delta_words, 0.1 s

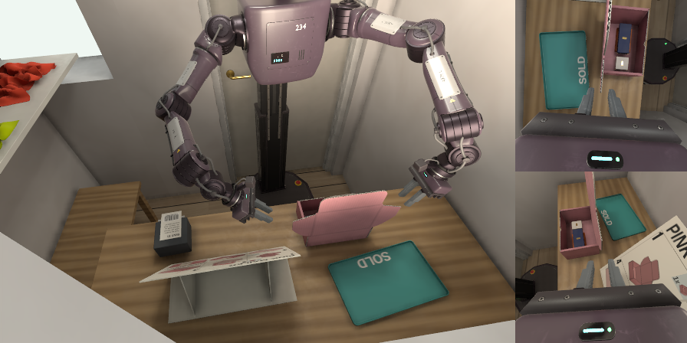R 5 712 442, 73 69 -4, 0 -6 -100, 25. L 438 698 482, -34 94 -5, -13 1 99, 26. Base. Camera 946, -3 75 66, 100 4 0

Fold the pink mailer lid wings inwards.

R right 35 down 13 near 7 tipaway 2 ccw 5 tipleft 5 L right 1 away 1 tipaway 0 B500500500
